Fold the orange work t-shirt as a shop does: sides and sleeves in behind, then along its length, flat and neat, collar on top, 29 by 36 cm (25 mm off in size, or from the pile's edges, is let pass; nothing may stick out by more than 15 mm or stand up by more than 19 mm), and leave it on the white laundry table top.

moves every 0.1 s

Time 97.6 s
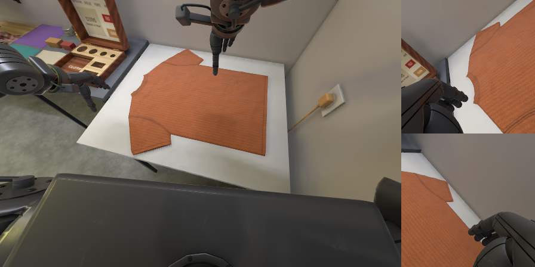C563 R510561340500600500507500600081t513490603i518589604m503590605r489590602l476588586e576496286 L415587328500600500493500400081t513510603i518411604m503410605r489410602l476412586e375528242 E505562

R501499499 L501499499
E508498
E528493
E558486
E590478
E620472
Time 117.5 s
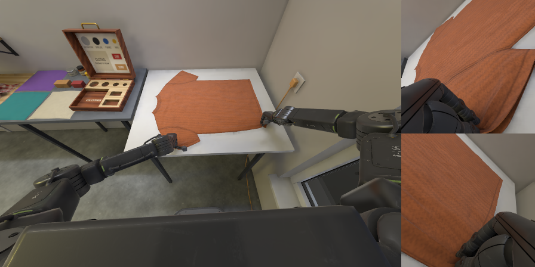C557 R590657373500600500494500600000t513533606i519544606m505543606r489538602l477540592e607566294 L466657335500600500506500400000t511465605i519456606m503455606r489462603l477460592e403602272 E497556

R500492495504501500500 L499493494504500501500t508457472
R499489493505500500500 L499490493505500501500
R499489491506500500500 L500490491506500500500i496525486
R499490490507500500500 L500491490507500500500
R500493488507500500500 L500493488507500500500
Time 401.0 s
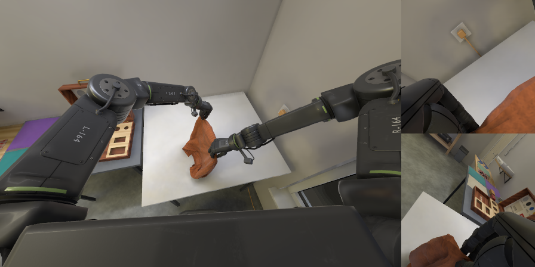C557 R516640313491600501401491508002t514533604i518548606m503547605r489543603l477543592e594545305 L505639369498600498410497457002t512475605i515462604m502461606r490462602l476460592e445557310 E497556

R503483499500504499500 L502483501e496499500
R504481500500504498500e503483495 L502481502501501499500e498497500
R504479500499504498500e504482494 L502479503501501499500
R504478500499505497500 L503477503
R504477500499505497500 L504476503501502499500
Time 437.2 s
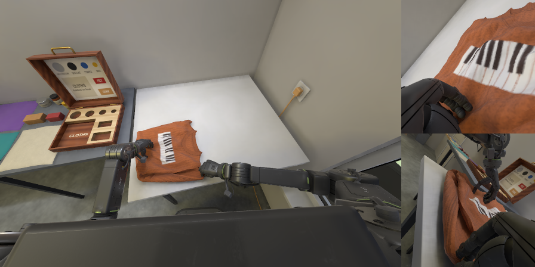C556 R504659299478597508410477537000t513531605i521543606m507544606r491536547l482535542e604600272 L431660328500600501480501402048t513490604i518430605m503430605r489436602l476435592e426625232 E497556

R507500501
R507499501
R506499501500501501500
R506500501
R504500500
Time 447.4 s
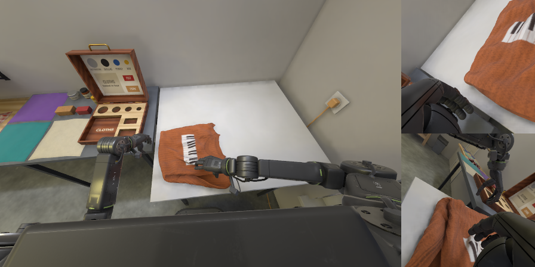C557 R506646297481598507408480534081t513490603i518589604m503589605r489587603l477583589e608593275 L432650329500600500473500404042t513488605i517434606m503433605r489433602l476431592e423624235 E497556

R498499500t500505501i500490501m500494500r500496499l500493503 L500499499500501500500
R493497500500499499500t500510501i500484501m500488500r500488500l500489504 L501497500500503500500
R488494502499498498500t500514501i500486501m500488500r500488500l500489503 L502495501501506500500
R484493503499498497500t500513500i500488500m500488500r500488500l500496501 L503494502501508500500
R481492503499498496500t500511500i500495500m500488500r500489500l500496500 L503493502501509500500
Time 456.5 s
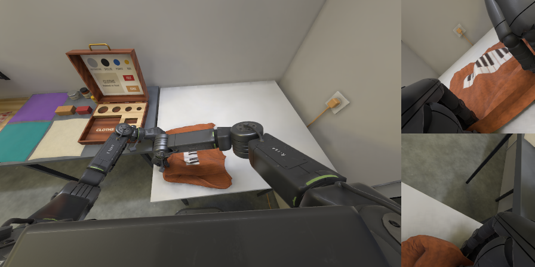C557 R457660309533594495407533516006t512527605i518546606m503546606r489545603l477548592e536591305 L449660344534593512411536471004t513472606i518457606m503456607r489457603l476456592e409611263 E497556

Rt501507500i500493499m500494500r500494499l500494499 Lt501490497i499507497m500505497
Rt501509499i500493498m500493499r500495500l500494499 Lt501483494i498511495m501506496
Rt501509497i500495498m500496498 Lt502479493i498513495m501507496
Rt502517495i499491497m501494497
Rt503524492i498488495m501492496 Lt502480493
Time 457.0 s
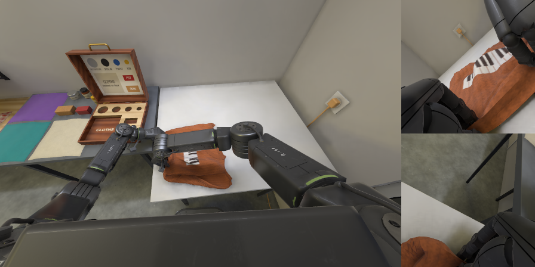C557 R457660309533594495407534516002t512527606i518542605m503542607r489540603l476541591e536591305 L449660344534593512411536472002t513471605i519457606m503456606r489461602l477460592e409611263 E497556

Rt503525491i498488495m501492496r501498499
hold
hold
R500496499500500501500e502503498 L500498499499500502500
R499492499500500502500e505505498 L500494499498500503500
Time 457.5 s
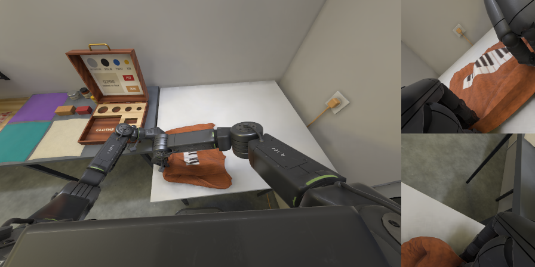C557 R457660308533594494407533516001t511529606i514542605m504542607r489540603l476540591e536591305 L449660344533594512411535471002t513471605i520458606m503457606r489460602l477460592e409611263 E497556

R498487498501499504500 L499489499498500505500
R497483498501499505500 L499485499498500506500
R496480498501499506500 L498480499498500506500
R496479498501500507500 L498478500498500507500
R496478498501500507500 L498477500497500507500
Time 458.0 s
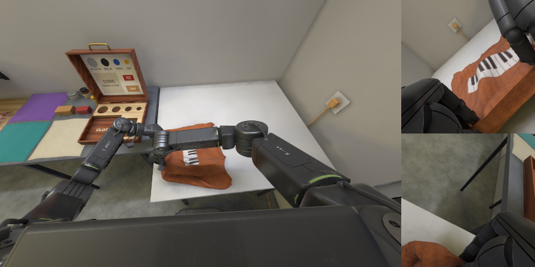C557 R455652308525597496404525515001t511529606i514542605m504542607r489540603l476540591e539591306 L448652344525596508408526470001t513471605i520458606m503458606r489460602l477460592e405608263 E497556

R495477497501500507500 L499477500497500508500
R495477498501499507500 L498478500497500507500
R495477498501499507500 L498478499498500507500
R496478498501499507500 L498479499498500507500
R496480497501500506500 L499480499498500507500e492487508
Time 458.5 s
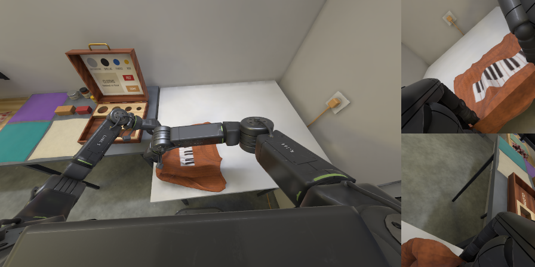C557 R452643307515599498402515514001t511529606i514542605m504542607r489540603l476540591e542588308 L447643344514599505406515469001t513472605i520458606m503458606r489461602l477460592e401604265 E497556

R497483498501500505500 L499483500498500506500e492486508
R498487498501500505500 L499486500498500504500e493487508
R499491498 Le496492506
L500495499
R500498499 L501498499500500501500
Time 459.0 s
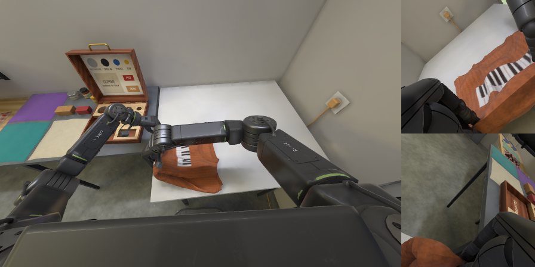C557 R451639307510600499402510515001t511529606i514542605m504542607r489540603l476540591e544587308 L446640344510600502405510469001t513472605i520458606m503458606r489461602l477460592e398600267 E497556

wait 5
L502499499
hold
hold
hold
hold
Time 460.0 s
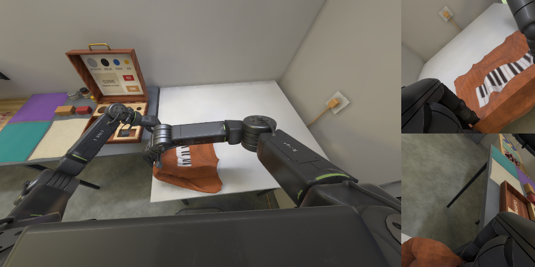C557 R451639307510599499402510515001t511529606i514542605m504542607r489540603l476540591e544587308 L446639344509600502405509469001t513472605i520458606m503458606r489461602l477460592e398599267 E497556

R501496499e500499499 L501496499e501497501
R501490499e500494499 L501490499e501492501
R501483499e500486499 L501483499e501484501
R501477498e500478500 L501476499e501478501
R501470498e500473501 L501470499e500473502
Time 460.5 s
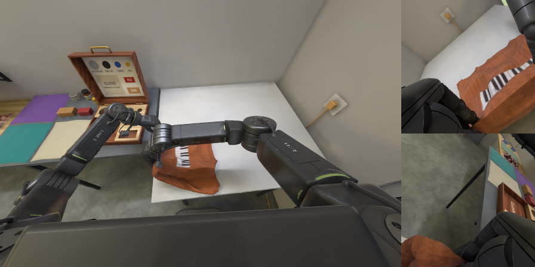C557 R451638307510599498402510515001t511529606i514542605m504542607r489540603l476540591e544588308 L446639344509600502405509469001t513472605i520458606m503458606r489461602l477460592e398599267 E497556

R501468499e500471501 L501468499e500472502
R501468499e500471501 L501468499e500472502
R501470499e500472500 L501470499e501473502
R501472499e499473500 L501472499e501473501
R501473499e499473500 L501473499e501473501
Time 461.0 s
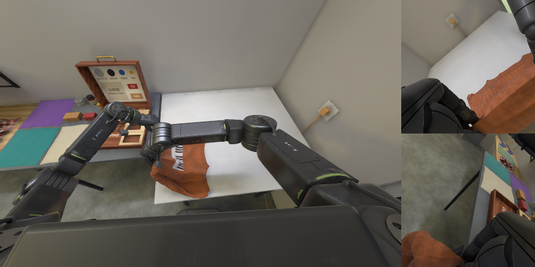C557 R451637307510599499402510515001t511529606i514542605m504542607r489540603l476540591e544587308 L446637344509600502405509469001t513472605i520458606m503458606r489461602l477460592e398599267 E497556

R501473499e499473500 L501473499e501473501
R501473499e499473500 L501473499e501473501
R501473499e500474500 L501473499e501474501
R501474499e500475500 L501474499e501475501
R501475498e500476500 L501475499e501475501
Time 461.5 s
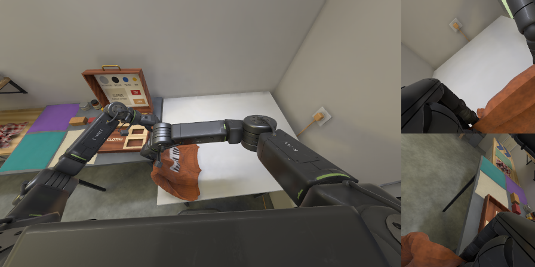C557 R451637307510599499402510515001t511529606i514542605m504542607r489540603l476540591e544587308 L446638344509600502405509469001t513472605i520458606m503458606r489461602l477460592e398599267 E497556

R501475498e500475500 L501474499e501475501
R501474498e500475500 L501474499e501475501
R502474499e500475500 L501473499e501475501
R502476499e500476499 L501476499e502476501
R502481499e499478498 L501481499e503477501
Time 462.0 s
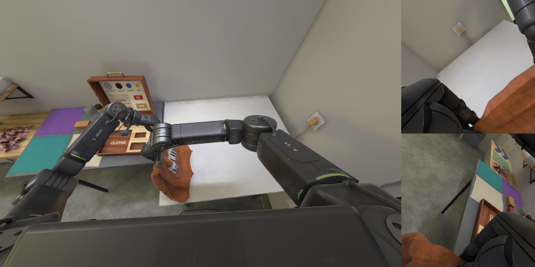C557 R451637307510599499402510514001t511529606i514542605m504542607r489540603l476540591e544587308 L446638344509600502405509469001t513472605i520458606m503458606r489461602l477460592e398599267 E497556

R501488499 L501488499
hold
hold
hold
hold
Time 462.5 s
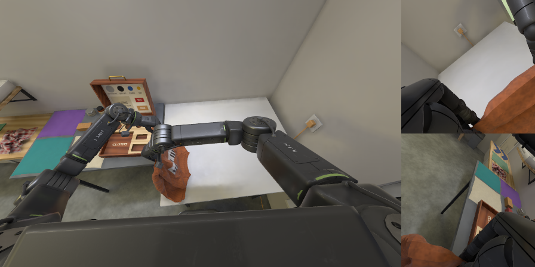C557 R451639307510599498402510515001t511529606i514542605m504542607r489540603l476540591e544588308 L446639344509600502405509469001t513472605i520458606m503458606r489461602l477460592e398599267 E497556

hold
hold
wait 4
R500494498 L500494499
R499489498500500501500 L499489499500499501500e495491503
R497484498 L497484499e491486504
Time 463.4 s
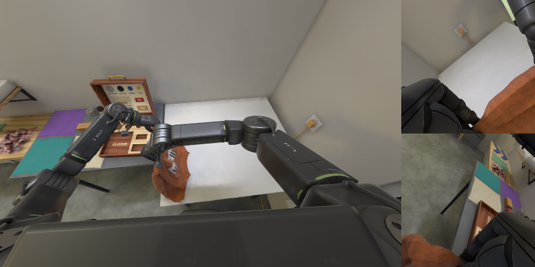C557 R450637307510600498402510515001t511529606i514542605m504542607r489540603l476540591e544587308 L446638344509600502405509469001t513472605i520458606m503458606r489461602l477460592e398599267 E497556

R496481499500501502500 L496481499499499502500e490484505
R495479499500501502500 L496478499499499502500e489483505
R495477499501502502500 L495475500499498502500e488481505
R495475499501501503500 L495474499500498502500e489482504
R495473498501501503500 L495473499499498502500e491484504
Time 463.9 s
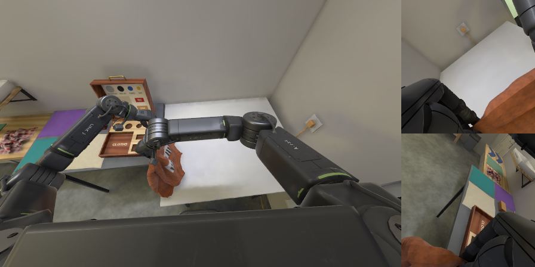C557 R448629307507600499402507516001t511529606i514542605m504542607r489540603l476540591e543584309 L444629344506600502406506466001t513472605i520458606m503458606r489461602l477460592e392591268 E497556

R495473498500501503500 L494473499499498502500e491483504
R495473498500502502500e495484506 L495472500499498502500e491479505
R495473499500502502500e495477508 L494473500500498503500e490477505
R494475499501501503500e495478508 L495474500500498502500e491477505
R495477498 L495476499500498502500e493481504
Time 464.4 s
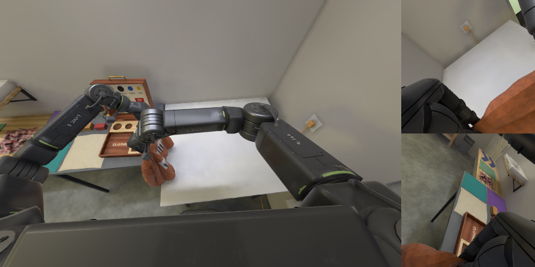C557 R445618307503600499402503518001t511529606i514542605m504542607r489540603l476540591e541577312 L441618344502600501407503464001t513472605i520458606m503458606r489461602l477460592e388582270 E497556

R496478498501501502500 L496477499499498502500e494482504
R497481498500501502500 L497480499e496484505
R498484498500501502500 L497484499e497488504
R499490499 L498489499500499501500e498492502
R500494499 Lt501479492
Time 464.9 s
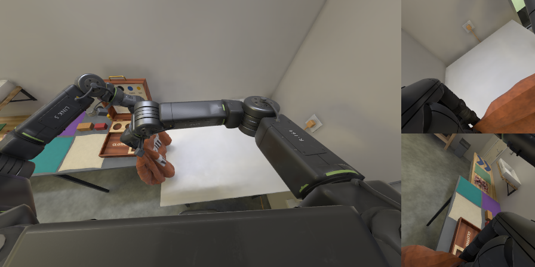C557 R443610307500600500402500519001t511529606i514542605m504542607r489540603l476540591e540573313 L439610344501600500408501462001t513472605i520458606m503458606r489461602l477460592e385576270 E497556

hold
hold
hold
L502499499
hold
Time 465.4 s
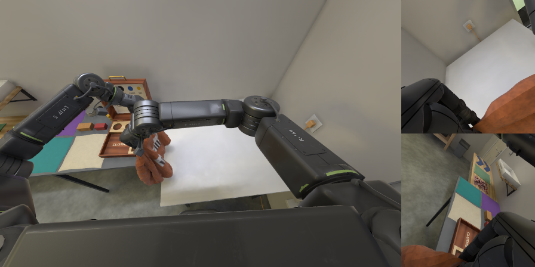C557 R443610307500600500402500519001t511529606i514542605m504542607r489540603l476540591e540573313 L438610344500600500408500461001t513472605i520458606m503458606r489461602l477460592e385576270 E497556

R502499498
L502499499
hold
hold
R505500499 L505500499500501500500
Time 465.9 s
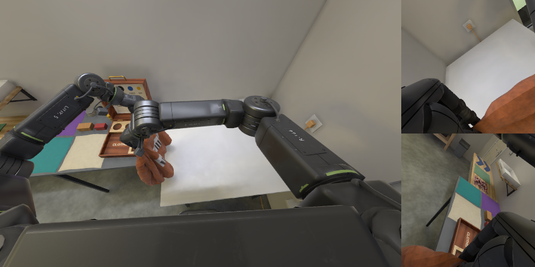C557 R443610307500600500402500519001t511529606i514542605m504542607r489540603l476540591e540573313 L439610344500600500408500461001t513472605i520458606m503458606r489461602l477460592e385576271 E497556

R509501499 L509501500
R513503500 L513502500
R515504500 L516503501500501500500
R517505501 L517505500
R518506501 L518506501500501500500
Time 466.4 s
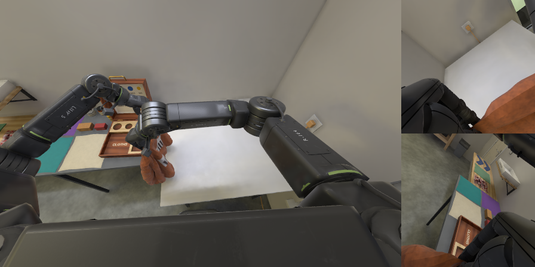C557 R447612307500600500402500519001t511529606i514542605m504542607r489540603l476540591e545574314 L443612345500600500407500462001t513472605i520458606m503458606r489461602l477460592e387577273 E497556

R519507501 L519507500
R520508500 L520508501500502500500
R521509501 L521509501
R522511501 L522511501
R522513501501501500500 L523512501500501501500
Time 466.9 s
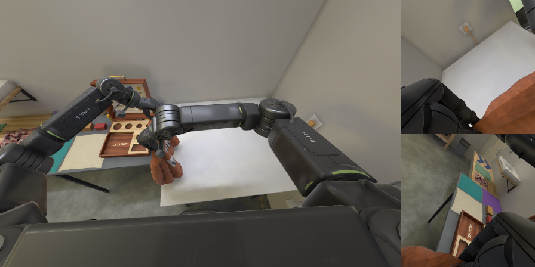C557 R455616308500600500402500519001t511529606i514542605m504542607r489540603l476540591e553576314 L451616346500600499407500464001t513472605i520458606m503458606r489461602l477460592e391580276 E497556

R523515501 L523514501
R523517501500500501500 L523516501500501501500
R523519501500500501500 L522519501500501501500
R523520501 L522520501
R523522501500500501500 L523521501500501501500
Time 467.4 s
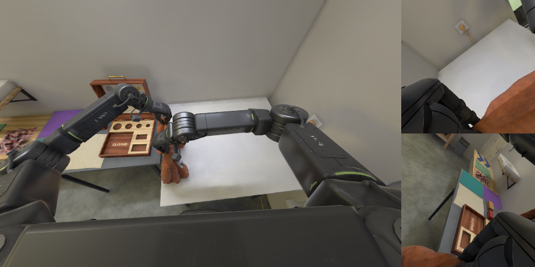C557 R465623310499600500402499520001t511529606i514542605m504542607r489540603l476540591e563580311 L460623347499600499406499466001t513472605i520458606m503458606r489461602l477460592e396584280 E497556

R523522501 L523522501
R523523501500500501500 L523522501500501502500
R524522501501500501500 L523522501
R523521501501500502500 L523521501
R523521500e522500493 L523521501500500501500
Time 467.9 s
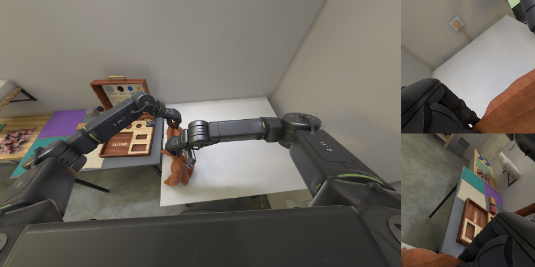C557 R474633311497600501402497520001t511529606i514543605m504542607r489540603l476540591e573584307 L470633348497600499406497467001t513472605i520458605m503458606r489461602l477460592e403589284 E497556

R522521500e520497495 L523520501500500502500
R522520501500500501500e518493497 L522520501
R521519501500500502500e517493497 L521519502500500502500
R520518501e516494496 L520519501
R519518501e513494497 L519517501
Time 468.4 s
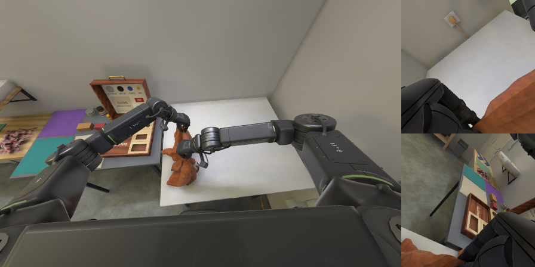C557 R483642312494600501402494519001t511529606i514543605m504542607r489540603l476540591e581582306 L479642349495600498406494467001t513472605i520458605m503458606r489461602l477460592e411593287 E497556

R519518501500500501500e511493498 L518517500500500501500
R517517500e510496497 L517516500
R516515501501501501500e510498496 L515515500500500501500
R514513500 L514513501500500501500
R513512500 L513511501
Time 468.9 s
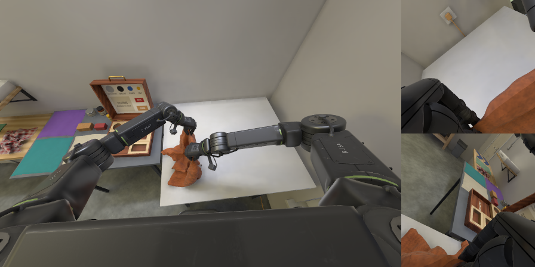C557 R489649313493600502402493520001t511529606i514543605m504542607r489540603l476540591e586581304 L485649350494600497406493467001t513472605i520458605m503458606r489461602l477460592e418596289 E497556

R511510500500500501500 L511509500500500501500
R507507499e503497500 L507506499
hold
hold
hold
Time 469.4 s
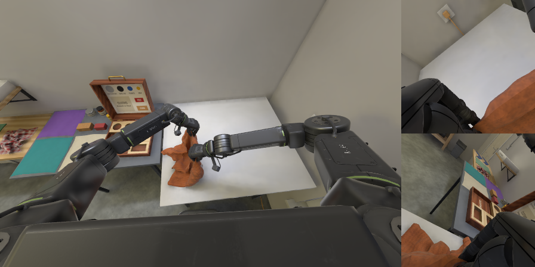C557 R493652313492600502402492520001t511529606i514543605m504542607r489540603l476540591e587580303 L489652350493600497406492467001t513472605i520458605m503458606r489461602l477460592e421597290 E497556

hold
hold
hold
R499499499 L498499499
hold
hold
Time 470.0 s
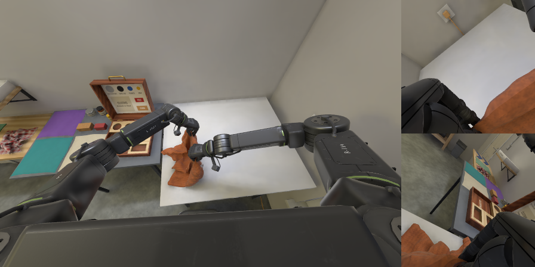C557 R492652313492600502402492520001t511529606i514543605m504542607r489540603l476540591e587580303 L488652350493600497406492467001t513472605i520458605m503458606r489461602l477460592e421597290 E497556

hold
hold
R504503499 L504503500
R508507499500501500500 L508507500500499501500
R513512500500502500500 L513511501
R516515500500503501500 L516514501500498501500
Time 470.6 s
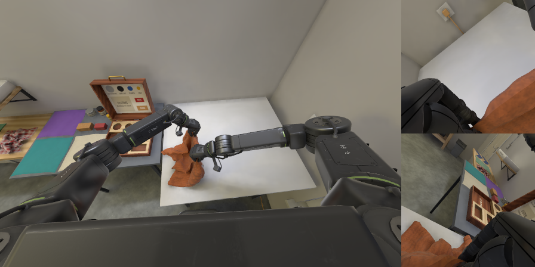C557 R495654313492600502402492521001t511529606i514543605m504542607r489540603l476540591e588581302 L491654350492600497406491466001t513472605i520458605m503458606r489461602l477460592e424597291 E497556

R518517501501503501500 L518516501
R520518500501503501500 L520518501501498500500
R520518501500503500500 L521518501501498500500
R521519501500504500500 L521519501501498501500
R520518501 L519518501500498501500
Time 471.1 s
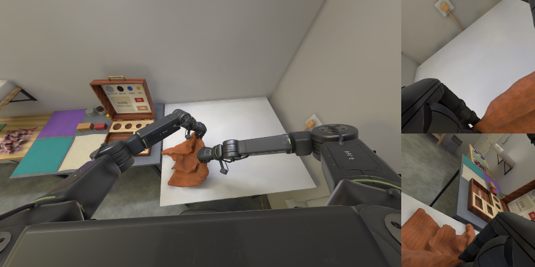C557 R503662315491600502404491525001t511529606i514543605m504542607r489540603l476540591e593584297 L499662352492600497407491463001t513472605i520458605m503458606r489461602l477460592e433600292 E497556

R519517500500503501500 L518516501
R516514500500503501500 L515514501
R512512500 L513511500501499500500
R508507500 L508507500
hold
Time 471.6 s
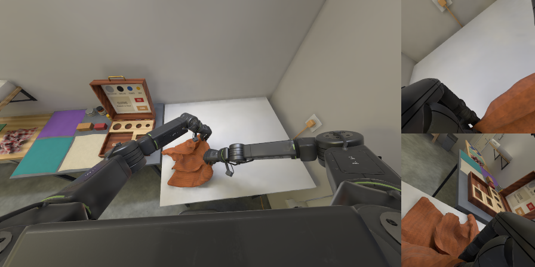C557 R509668315490599503405490528001t511529606i514543605m504542607r489540603l476540591e596586294 L505668352491600496408490462001t513472605i520458605m503458606r489461602l477460592e441601292 E497556

hold
hold
hold
L499498499
hold
Re502504500 Le498502503
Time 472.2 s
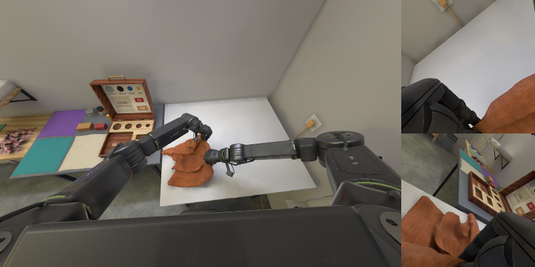C557 R510668315490599503405490528001t511529606i514543605m504542607r489540603l476540591e596586294 L506668353491600497408490462001t513472605i520458605m503458606r489461602l477460592e442601292 E497556

Re503506501 Le496506504
Re504507501 Le494510504
R499498499e505507503 L499498499e494512504
Re505507503 Le493513504
Re506508503 Le493515505
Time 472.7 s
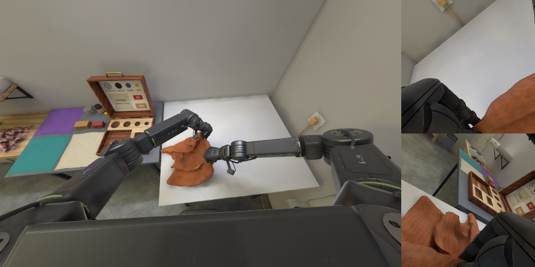C557 R510661315490599503405490529001t511529606i514543605m504542607r489540603l476540591e598582294 L505662353491600497408490462001t513472605i520458605m503458606r489461602l477460592e439598293 E497556

Re506509503 Le493516505
Re506510503 Le493517505
Re506510503 Le494517505
Re505510503 Le494516505
Re505509503 Le495516506
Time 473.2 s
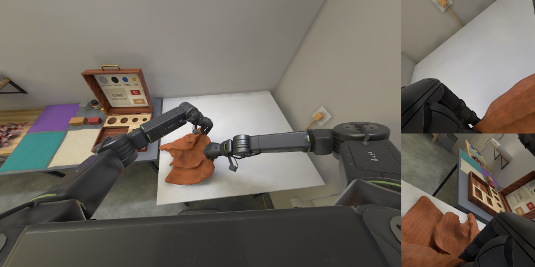C557 R510651315490599503405490529001t511529606i514543605m504542607r489540603l476540591e601576295 L505651353491600497408490462001t513472605i520458605m503458606r489461602l477460592e435595295 E497556

Re505510503 Le495516506
Re505510502 Le496517506
Re504510502 Le497517506
Re504510502 Le497516505
R499500498e504510502 Le498515506
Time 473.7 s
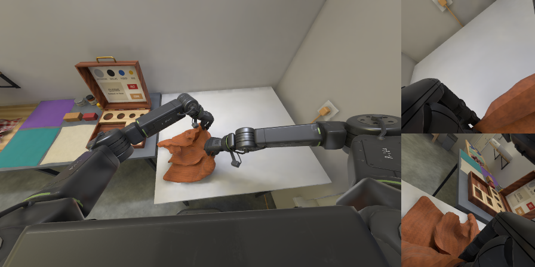C557 R510640316490599503405490529001t511529606i514543605m504542607r489540603l476540591e604570295 L505640353491600497408490462001t513472605i520458605m503458606r489461602l477460592e432591297 E497556

Re503510501 Le498515506
Re503509501 L499500499e499513505
Re502507501 Le500511504
R500500499e501505501 Le501507503
Re501504501 Le501505503
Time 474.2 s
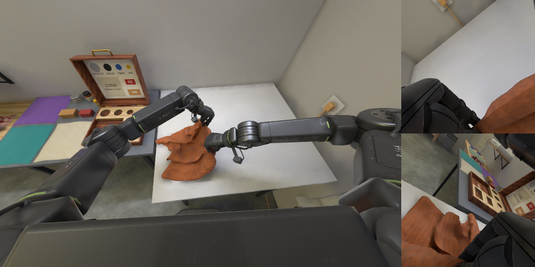C557 R510632315490599503405490529001t511529606i514543605m504542607r489540603l476540591e605565295 L505632353491600497408490462001t513472605i520458605m503458606r489461602l477460592e431589299 E497556

hold
hold
hold
hold
R503504499501501500500 L504504499500499500500
R507508499 L508508500
